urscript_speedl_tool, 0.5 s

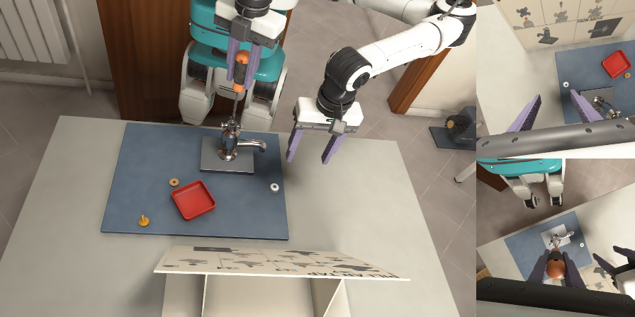R 67 506 603, 0 100 0, 87 0 -50, 32. L 243 630 495, 0 100 0, -100 0 -1, 76. Base. Camera 811, 10 79 60, 99 -12 0

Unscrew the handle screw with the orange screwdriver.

speedl(in_tool([-0.001, 0.000, 0.001, 0.00, 0.00, 0.46]), a=5) # right
rq_move(254) # right
speedl(in_tool([0.000, 0.000, 0.000, 0.00, 0.00, 0.00]), a=5) # left
rq_move(104) # left
set_base([0.000, 0.000, 0.000])
